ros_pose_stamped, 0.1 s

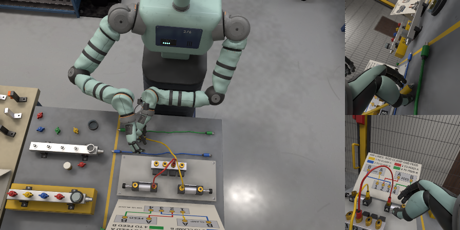R 514 -111 1052, 25 53 -81, 97 -20 17, 21, tips 13 23 104, 18 56 106, 3 56 105. L 409 -134 869, 46 14 -88, -80 50 -34, 27, tips 12 -20 104, 18 -59 105, 3 -59 105. Base. Camera 859 -43 2120, -42 4 -91, -5 100 6
right_pose: {position: {x: 0.5143, y: -0.1114, z: 1.0523}, orientation: {x: -0.721, y: -0.620, z: -0.283, w: 0.128}}
right_gripper: {position: 0.0210}
right_thumb: {thumb_x: 0.0129, thumb_y: 0.0225, thumb_z: 0.1043}
right_index: {index_x: 0.0179, index_y: 0.0564, index_z: 0.1056}
right_middle: {middle_x: 0.0033, middle_y: 0.0560, middle_z: 0.1051}
left_pose: {position: {x: 0.4093, y: -0.1345, z: 0.8692}, orientation: {x: -0.498, y: 0.831, z: -0.062, w: 0.239}}
left_gripper: {position: 0.0272}
left_thumb: {thumb_x: 0.0122, thumb_y: -0.0196, thumb_z: 0.1042}
left_index: {index_x: 0.0177, index_y: -0.0594, index_z: 0.1052}
left_middle: {middle_x: 0.0033, middle_y: -0.0594, middle_z: 0.1050}
base: {forward: 0.0000, left: 0.0000, turn_left: 0.000}

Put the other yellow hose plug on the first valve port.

right_pose: {position: {x: 0.5149, y: -0.1111, z: 1.0521}, orientation: {x: -0.721, y: -0.620, z: -0.282, w: 0.127}}
right_gripper: {position: 0.0209}
right_thumb: {thumb_x: 0.0127, thumb_y: 0.0226, thumb_z: 0.1043}
right_index: {index_x: 0.0179, index_y: 0.0567, index_z: 0.1056}
right_middle: {middle_x: 0.0033, middle_y: 0.0564, middle_z: 0.1051}
left_pose: {position: {x: 0.4101, y: -0.1341, z: 0.8685}, orientation: {x: -0.498, y: 0.831, z: -0.062, w: 0.239}}
left_gripper: {position: 0.0220}
left_thumb: {thumb_x: 0.0122, thumb_y: -0.0247, thumb_z: 0.1042}
left_index: {index_x: 0.0177, index_y: -0.0544, index_z: 0.1052}
left_middle: {middle_x: 0.0033, middle_y: -0.0544, middle_z: 0.1050}
base: {forward: -0.0001, left: -0.0001, turn_left: 0.000}
